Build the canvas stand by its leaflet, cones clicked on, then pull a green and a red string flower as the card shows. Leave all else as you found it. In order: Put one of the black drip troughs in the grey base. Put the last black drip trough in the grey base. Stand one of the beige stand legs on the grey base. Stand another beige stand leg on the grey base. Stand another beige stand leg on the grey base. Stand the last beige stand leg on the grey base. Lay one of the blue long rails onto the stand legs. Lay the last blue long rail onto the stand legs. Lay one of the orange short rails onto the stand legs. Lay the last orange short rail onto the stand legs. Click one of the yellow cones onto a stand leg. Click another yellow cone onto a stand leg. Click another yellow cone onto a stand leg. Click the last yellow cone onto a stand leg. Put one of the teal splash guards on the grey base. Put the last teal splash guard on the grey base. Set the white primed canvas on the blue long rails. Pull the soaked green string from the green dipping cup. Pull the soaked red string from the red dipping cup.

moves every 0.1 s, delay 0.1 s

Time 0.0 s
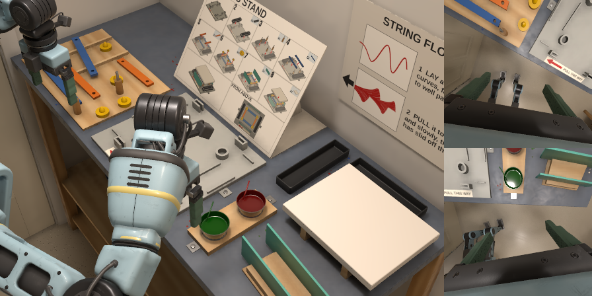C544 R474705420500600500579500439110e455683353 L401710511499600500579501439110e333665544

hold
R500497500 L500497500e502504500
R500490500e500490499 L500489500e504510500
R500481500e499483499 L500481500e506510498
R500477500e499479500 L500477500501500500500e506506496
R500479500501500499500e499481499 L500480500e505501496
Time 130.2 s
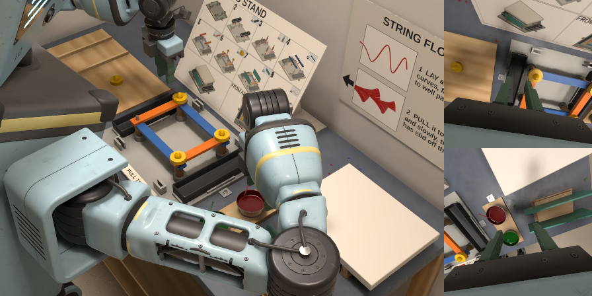C544 R516717439500600500544500410062e524669362 L458722543500600500560500420028e384674561

L462510533e458501511
L463509532
L462509533
L462509533
L462510533
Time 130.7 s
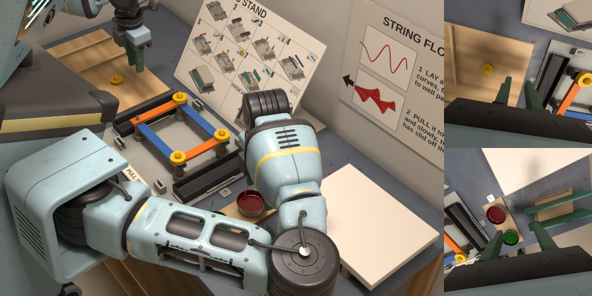C544 R516717439500600500544500410062e524670362 L437728562500600500560500420028e360676565

L466513530
L471518525e474501498
L481521516
L491521509
L497516503
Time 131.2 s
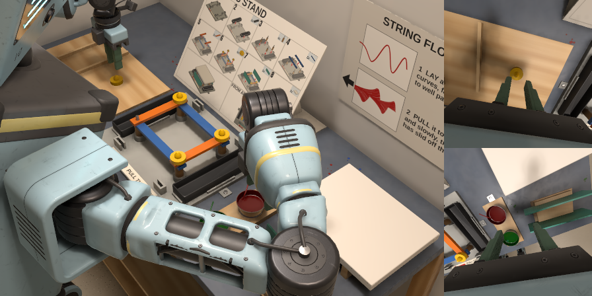C544 R516717439500600500544500410062e524669362 L425736573500600499560500420028e348677565

L499506501501500501500
hold
L500500499500500500500
hold
R500496498500499500461 L500505500
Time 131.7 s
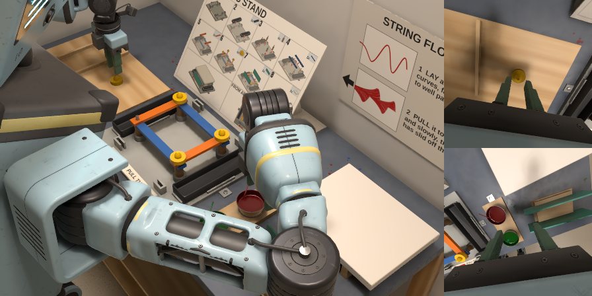C544 R516717439500600500544500410062e524669362 L424739573499600500560501420028e348678564

R501490495500497500500 L500513500
R502489492500492500500 L500518500
R502494490500486500500 L500518499
R502499488500483500500 L500513499500500500480
R502502487500482500500
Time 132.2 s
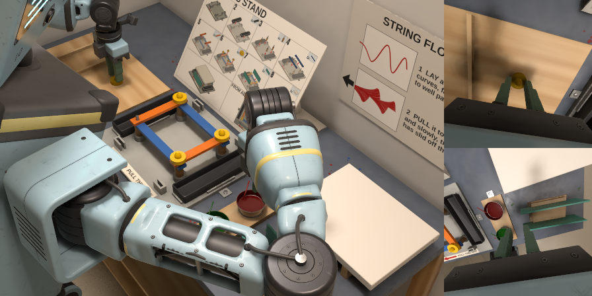C544 R517714435500600500557500418023e523668359 L424746573499600500560500420028e348681564

R503503486500482500500 L501494498
R503503485500482500500 L501482496
R503502485500482500500 L505473486
R503502485500482500500 L511471471e507490502
R503503486500482500500 L516475460e515490503
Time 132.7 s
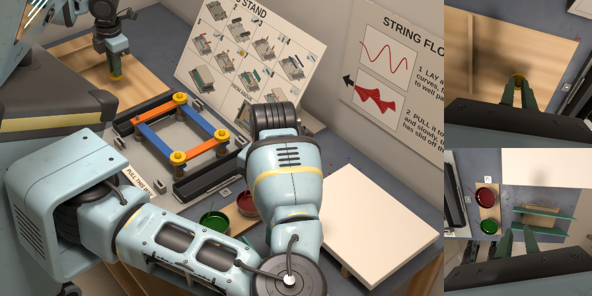C544 R518715426500600500584500446023e518668349 L427737566499600500560501420015e350678564

R503503486500482500500 L518481455
R503503485499482500500 L518484453
R503502485500481500500 L518483453
R503502486500481500500 L518483453
R503503485500482500500 L518484453
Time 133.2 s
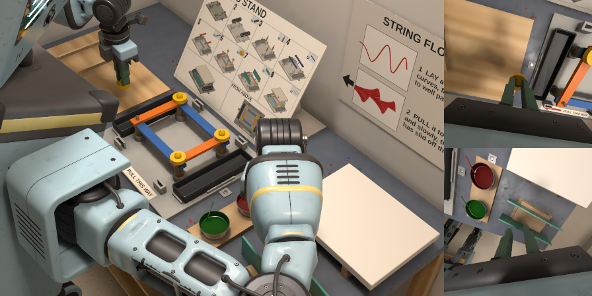C544 R520716419500600500597501475023e514668343 L435728543499600501560501420015e360676565

R503503485500482500500 L518484453e536493496
R503502486500482500500 L518484454e537491494
R502502486500482499500 L516489458e535495493
R502503485500482499500 L513499466e530501492
R503503486500482500500 L509508476499500500500e519506494
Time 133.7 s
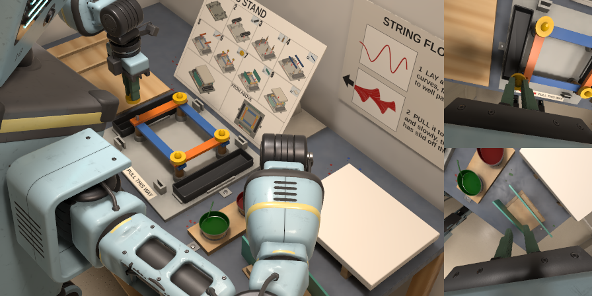C544 R521718411500600500600500509023e508667335 L445721519499600501560501420015e380673562

R503503487500482500500 L505514488e509508496
R502504487499482500500 L501514497
R502505488499481500500 L500508500
R502507489500483500500
R502511489500487500500
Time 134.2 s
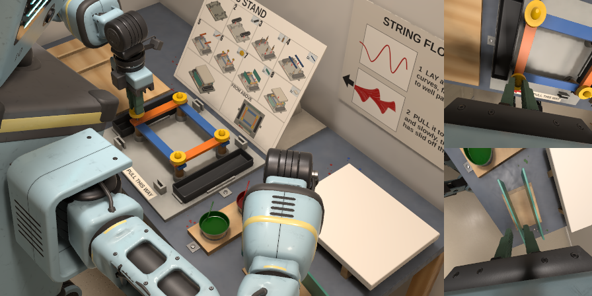C544 R523720404500600500590500543023e502666330 L446726514499600500560501420015e385677561

R502514491500491500500e493502493
R502517494
R501515497
L500500500
R500501500
